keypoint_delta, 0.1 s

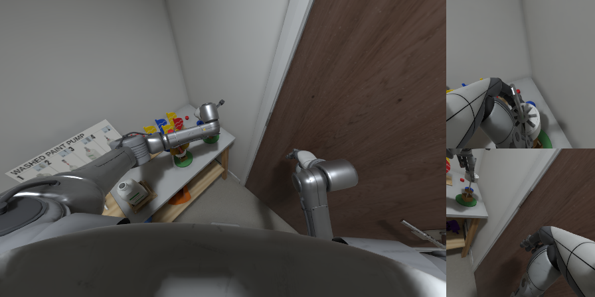R 291 579 263, 0 100 0, 8 0 100, 104, tips 9 -10 133, 25 112 135, 7 113 135, -11 113 131. L -89 655 627, 24 93 29, 78 0 -63, 58, tips 13 -14 134, 26 -88 136, 7 -88 135, -11 -47 60. Base. Head 5 57. Camera 1599, 0 84 54, 100 0 0

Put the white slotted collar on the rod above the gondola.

R500500500500500500500500500 L500544499489500509512500491t498477496i499512499m500511497r500500500 B500500500
